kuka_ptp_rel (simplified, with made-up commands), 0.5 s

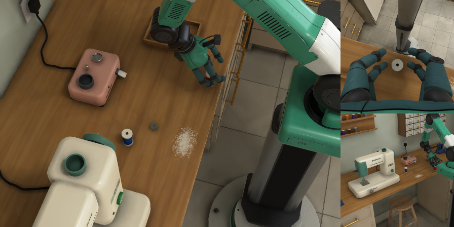R joints 101 51 111 -21 52 -101, -70 -311 63, -18 55 -82, 95 31 0, 46, tips 18 -31 146, 18 31 146, -18 31 146, -18 -31 146. Torso joints 937. Camera 799 -199 1268, -49 -14 -86, -28 96 1

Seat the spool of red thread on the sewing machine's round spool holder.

PTP_REL {A1 -0.02, A2 1.45, A3 -0.58, A4 -0.23, A5 -0.81, A6 0.40}
GRIP(46.4)
